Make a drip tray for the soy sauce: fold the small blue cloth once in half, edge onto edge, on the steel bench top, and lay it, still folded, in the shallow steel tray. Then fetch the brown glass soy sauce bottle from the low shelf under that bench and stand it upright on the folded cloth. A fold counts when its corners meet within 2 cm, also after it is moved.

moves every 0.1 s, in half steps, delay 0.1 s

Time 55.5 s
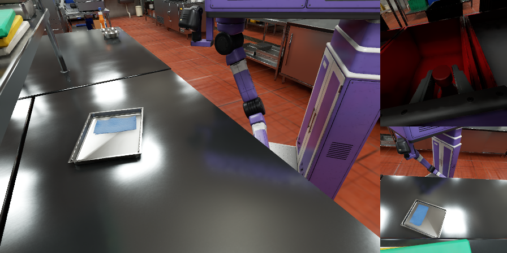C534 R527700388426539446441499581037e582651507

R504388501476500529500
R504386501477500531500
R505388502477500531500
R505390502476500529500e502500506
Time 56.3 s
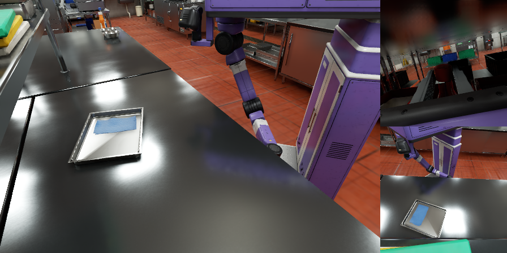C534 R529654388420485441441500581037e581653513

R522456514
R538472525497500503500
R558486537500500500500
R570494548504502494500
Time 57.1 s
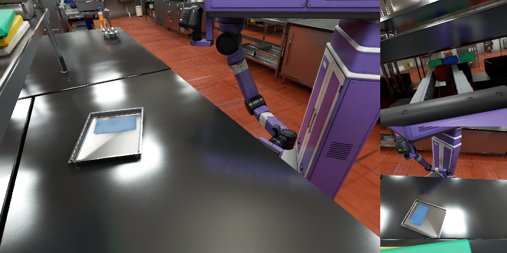C534 R550644402420488441441500581036e589655526

R563454548514504478500
R541424539510506481500
R515404531508508487500
R500396523505508490500
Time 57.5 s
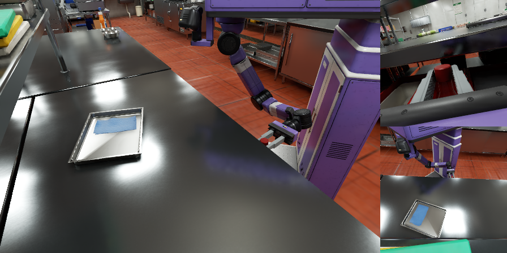C534 R564635412419508443442500582036e601649532

R491394518502508493500e548456481
R491392516502508495500e547452477
R491392518502508495500e551444476
R494392519502506493500e551436476
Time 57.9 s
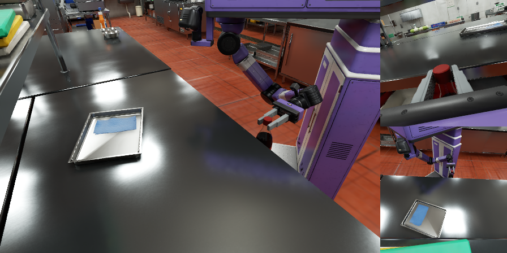C534 R563613417416516448448500585036e613639528

R493392517502506493500
R493392517502508495500
R494392519502508495500e552412478
R491400518502506495500e550404485
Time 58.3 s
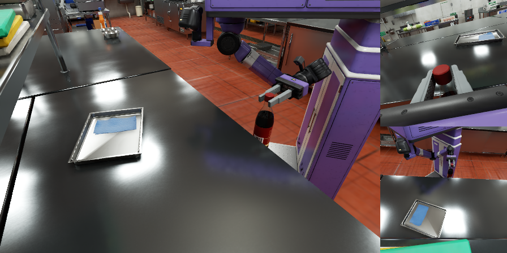C534 R561587421414522455453500588035e627618521

R496436512501504496500e530438494
Re508482497
hold
hold
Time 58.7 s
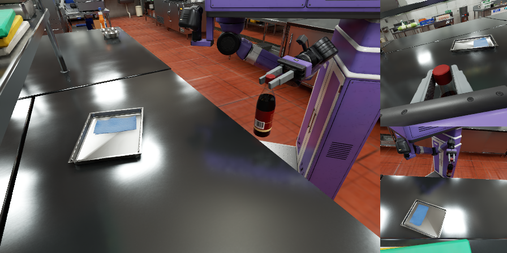C534 R560577423413525457456500590035e631610520

R500494500
R500486500e503488501
R501472502e503474501
R503458501e503462501
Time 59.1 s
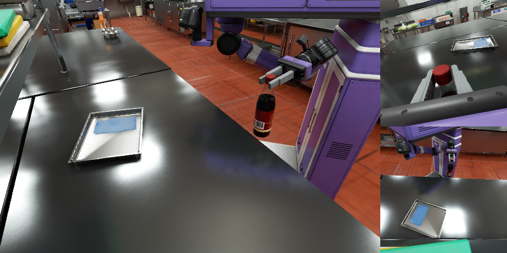C534 R560575423413525457456500590035e631607520

R503448501e504452499
R501450502e502456499
R501454502e500460500
R501458502e500462500
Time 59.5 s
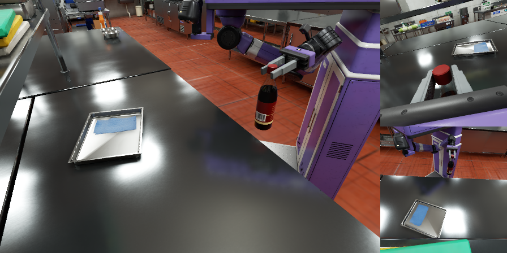C534 R560567423413525457455500590035e632600520

R501458502e500462500
R501458502e501462502
R501458502e501460502
R501458502e501460502
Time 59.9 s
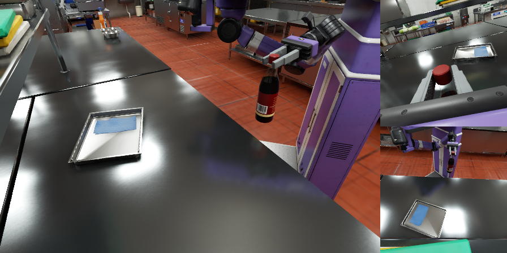C534 R560557423413525457455500590035e632589520

R501464502e499466503
R501480502e497480503
hold
R501494502501500502500
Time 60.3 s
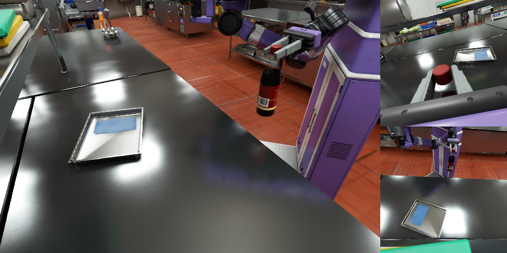C534 R560552423413525457455500590035e631585520

hold
hold
R456494503499506498500
R410496504501510497500
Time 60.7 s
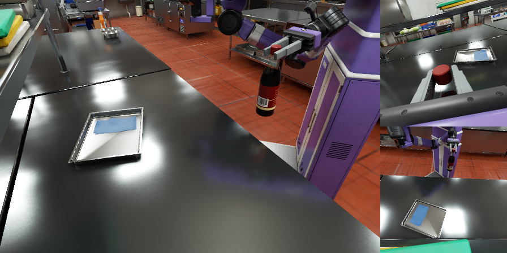C534 R560552423413525457455500590035e631585520

R390496507501512497500
R393494508499514498500
R394494507499514498500e479490446
R396496505501512497500e476488443
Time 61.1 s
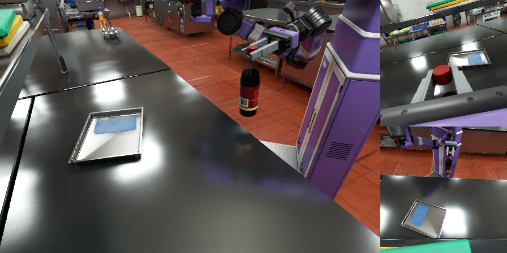C534 R539552424410527465464501593035e629582512

R396496505501512497500
R398494506499512498500
R398494506499512498500
R396494507501512497500
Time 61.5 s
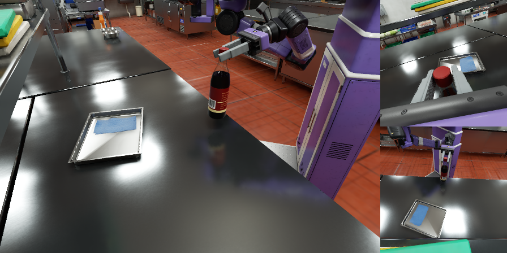C534 R516552424408529474473501596035e623579499

R396494507501514497500
R398494506499514498500
R398494504499512498500
R396494507501512497500
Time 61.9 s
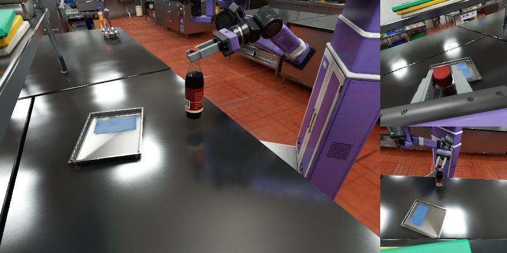C534 R493552425406531484483501599034e613573485

R398494506501512497500e432480439
R398494506499512498500
R398494506499512498500
R400494505499512498500e413492450
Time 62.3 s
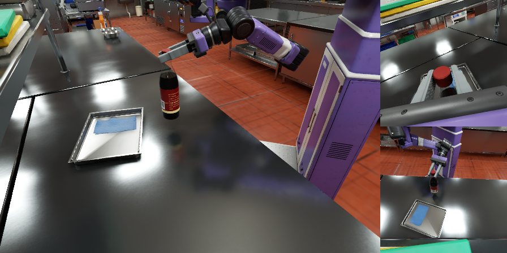C534 R469552427406533493493501600034e598568471

R399494504499512498500e401504454
R398494504502512499500
R398494506502512499500
R398494506499512498500
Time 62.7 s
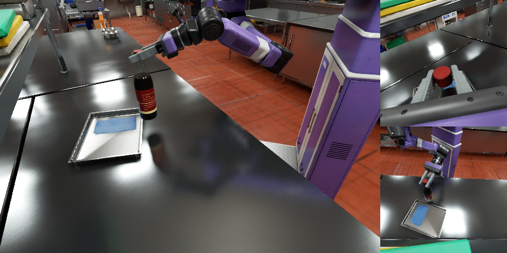C534 R447553427406535502503501600034e578567461

R398494506499512498500
R402496505501510497500e391500485
R418506503501508497500e404510493
R437520503499506498500
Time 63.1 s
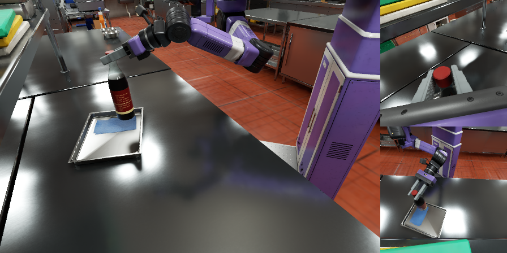C534 R424553429408537511512500599034e556563456

R460526501
R478528504
R492516503
hold
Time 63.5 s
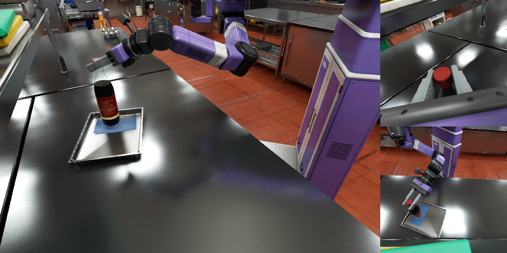C534 R413559429409538514515500599034e546566456

hold
hold
hold
R504492501
R504490501
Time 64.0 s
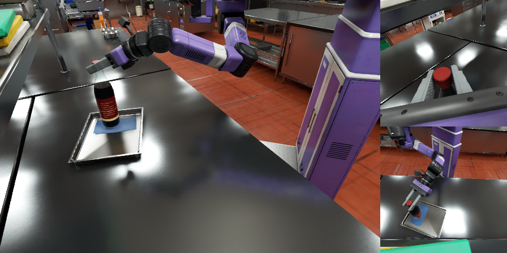C534 R413560429409538514515500599034e546566456

R503490501501502502500
hold
hold
hold
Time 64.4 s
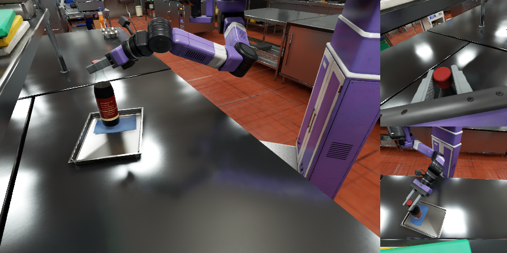C534 R413560429409538515516500599034e545566456

R503496501499498498500
R504502501499498496500
R505504502499500496500
R503506501500500494500
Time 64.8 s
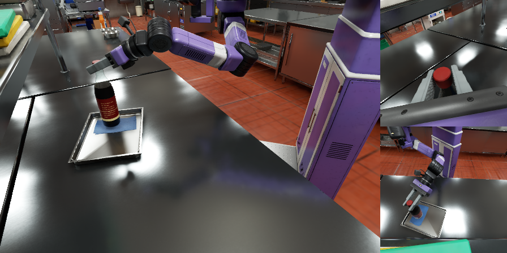C534 R413561429409540514515500599034e546565456

R501506502
R503506501499500498500
R503506501
R503504501
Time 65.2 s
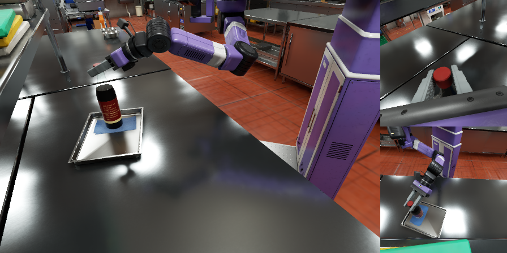C534 R413563429410542514515500599034e545565456

R501504504
R503506503
R503494501
hold
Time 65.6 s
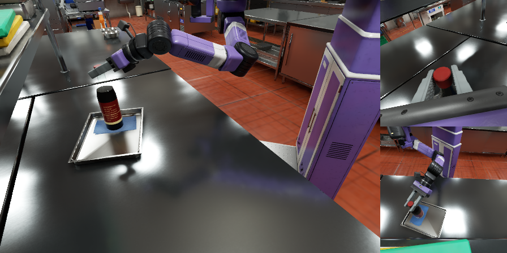C534 R413564429410542513515501599034e546566456

hold
hold
hold
hold
R501498502500500500526
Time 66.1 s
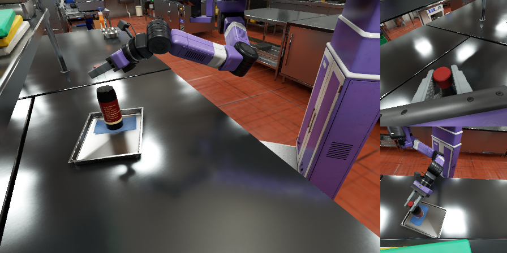C534 R413564429410542514515500599034e545565456

hold
hold
hold
R504498501
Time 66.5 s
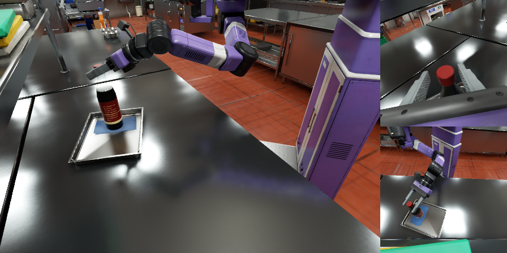C534 R413564429410542513515500599060e545565456

R521494499
R539492497
R549490495
R549486495
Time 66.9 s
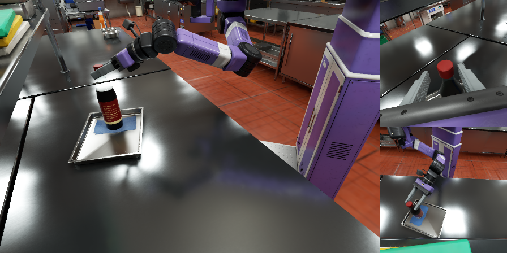C534 R419563428410542513515500599060e549566456

R555478493
R561472493
R567466491
R563464493
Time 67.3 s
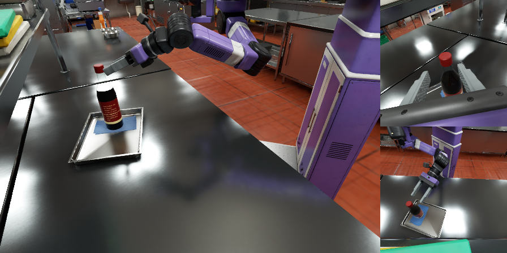C534 R431559426410542513515500599060e558566457

R539476497
R513492502
hold
hold
hold
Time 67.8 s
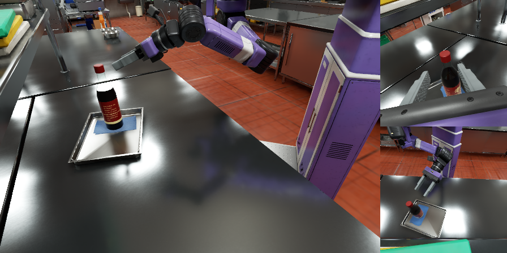C534 R438555425410543513515500599060e564564457

hold
R499498503
hold
R499498503
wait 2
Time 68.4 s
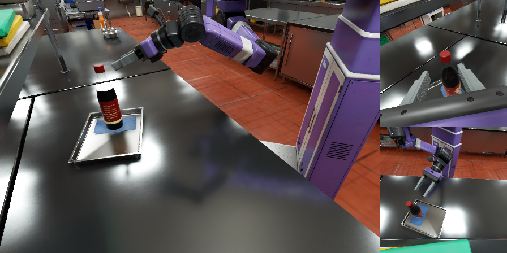C534 R438555425411543514515500599060e563564457

hold
hold
hold
hold
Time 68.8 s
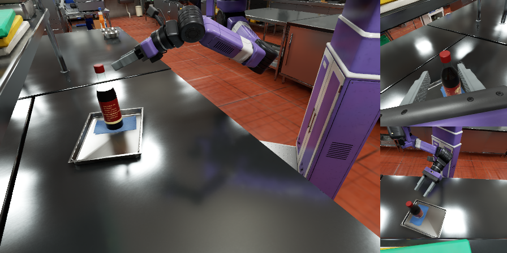C534 R438556425411543514515500599060e563564457

done
